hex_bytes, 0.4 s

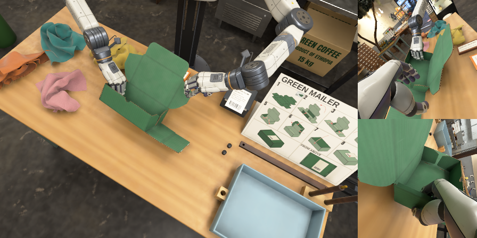R -212 826 509, -26 91 -33, 83 3 -56, 4, tips 16 44 122, 20 62 125, 4 63 124, -12 62 120, -27 65 109. L 120 703 451, -28 96 3, 95 28 -17, 55, tips 15 -12 124, 21 -82 126, 4 -82 125, -13 -84 122, -27 -82 111. Base. Camera 884, 6 90 43, 100 -7 0

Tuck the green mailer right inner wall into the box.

86B62E83076AA845E4FFF8008008008057F17F48008008007FC8118048008008008D87AB912897757847657800800800800800800800800800800800800800800800800800800
